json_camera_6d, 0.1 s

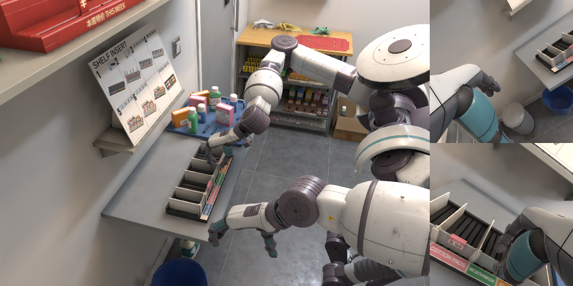R 11 79 1327, -7 79 61, -96 -23 19, 18, tips 21 39 153, 30 78 155, 6 77 154. L 75 255 837, 0 79 61, 95 20 -26, 119, tips 22 14 152, 30 -130 154, 6 -130 154. Base. Camera 972, 0 -80 -61
{"right": {"position": [0.011, 0.079, 1.327], "rotation": [-0.288, 0.569, -0.770, -0.955, -0.230, 0.187], "gripper": 0.018, "thumb": [0.021, 0.039, 0.153], "index": [0.030, 0.078, 0.155], "middle": [0.006, 0.077, 0.154]}, "left": {"position": [0.075, 0.255, 0.837], "rotation": [0.326, -0.574, 0.751, 0.945, 0.197, -0.260], "gripper": 0.119, "thumb": [0.022, 0.014, 0.152], "index": [0.030, -0.130, 0.154], "middle": [0.006, -0.130, 0.154]}, "base": [0.000, 0.000, 0.000]}

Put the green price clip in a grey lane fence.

{"right": {"position": [0.032, 0.046, 1.371], "rotation": [-0.295, 0.575, -0.763, -0.953, -0.237, 0.190], "gripper": 0.018, "thumb": [0.021, 0.039, 0.153], "index": [0.030, 0.078, 0.155], "middle": [0.006, 0.077, 0.154]}, "left": {"position": [0.075, 0.255, 0.837], "rotation": [0.326, -0.573, 0.752, 0.945, 0.196, -0.260], "gripper": 0.119, "thumb": [0.022, 0.014, 0.152], "index": [0.030, -0.130, 0.154], "middle": [0.006, -0.130, 0.154]}, "base": [0.000, 0.000, 0.000]}
